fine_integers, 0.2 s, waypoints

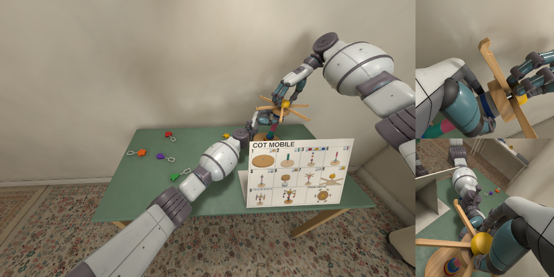R 847 -417 300, 1 1 -100, -18 98 1, 47, tips 21 25 153, 34 92 154, 9 92 154. L 845 -406 215, 1 -99 14, -100 -1 0, 30, tips 21 -24 153, 22 -93 155, 9 -56 78. Base. Head -2 43. Camera 229 -4 643, 73 -3 -69, -4 -100 0
84731,-41749,29951,-2762,31234,111,4652,2129,2538,15324,3397,9242,15435,908,9218,15382,84545,-40578,21481,11119,-11054,12830,3007,2124,-2396,15317,2152,-9281,15484,868,-5604,7823,0,0,0,-416,7562

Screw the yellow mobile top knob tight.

84714,-41720,30037,3586,31177,66,3048,2164,3455,15200,3326,8689,15353,897,8804,15276,84378,-40644,21551,11112,-11090,12809,1525,2150,-3161,15189,2276,-8169,15331,870,-5557,7857,5,-6,0,-410,7563
